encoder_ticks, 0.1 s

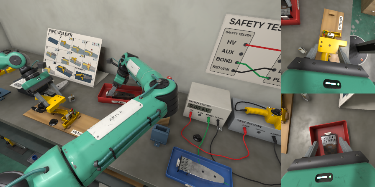R joints 100 48 -110 71 -53 69 -71, 712 -326 58, 4 46 -89, 100 -9 0, 74. L joints 99 22 -99 93 125 -58 129, 550 -73 104, -22 -55 -81, -93 37 0, 67. Torso joints 519. Camera -12 -457 599, 79 -3 -62, 0 -100 6
3188,2592,796,2854,1444,2837,1243,74,3170,2298,920,3106,3470,1388,3517,67,519

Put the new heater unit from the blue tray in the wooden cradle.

3235,2639,794,2917,1425,2863,1285,74,3170,2298,920,3107,3469,1388,3518,57,519
